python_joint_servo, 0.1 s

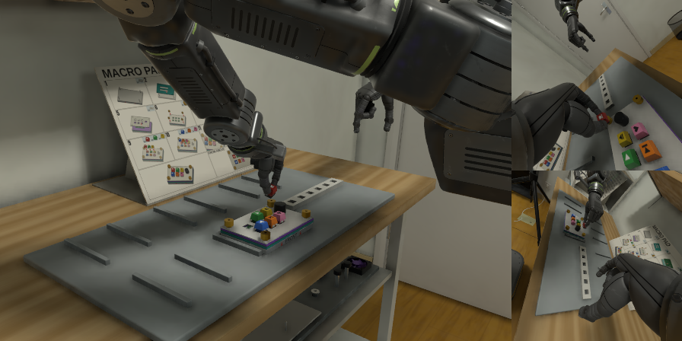R joints 123 96 -121 134 100 -58 -18, 363 -270 154, 0 0 -100, 57 82 0, 40, tips 12 3 104, 12 75 105, 5 37 62, -8 34 55, -18 32 50. L joints 114 35 -139 122 7 0 77, 417 21 85, 12 -23 -97, -12 96 -24, 4, tips 13 -28 104, 13 -51 105, 6 -38 52, -9 -35 48, -18 -34 44. Torso joints 669. Base. Camera -41 673 361, 58 -76 -30, -79 -61 3
right.servo_j([2.145, 1.676, -2.104, 2.347, 1.747, -1.020, -0.321])
right.gripper.move(0.040)
right.move_thumb(0.012, 0.003, 0.104)
right.move_index(0.012, 0.075, 0.105)
right.move_middle(0.005, 0.037, 0.062)
right.move_ring(-0.008, 0.034, 0.055)
right.move_little(-0.018, 0.032, 0.050)
left.servo_j([1.995, 0.617, -2.422, 2.123, 0.115, 0.004, 1.351])
left.gripper.move(0.004)
left.move_thumb(0.013, -0.028, 0.104)
left.move_index(0.013, -0.051, 0.105)
left.move_middle(0.006, -0.038, 0.052)
left.move_ring(-0.009, -0.035, 0.048)
left.move_little(-0.018, -0.034, 0.044)
torso.move(0.669)
base.move(0.000, 0.000, 0.000)

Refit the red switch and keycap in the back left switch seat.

right.servo_j([2.143, 1.680, -2.105, 2.350, 1.745, -1.017, -0.323])
right.move_little(-0.017, 0.032, 0.049)
left.servo_j([2.083, 0.159, -2.492, 1.794, 0.272, 0.337, 1.593])
left.gripper.move(0.000)
left.move_thumb(0.013, -0.038, 0.102)
left.move_index(0.014, -0.042, 0.102)
left.move_little(-0.018, -0.035, 0.043)
torso.move(0.670)
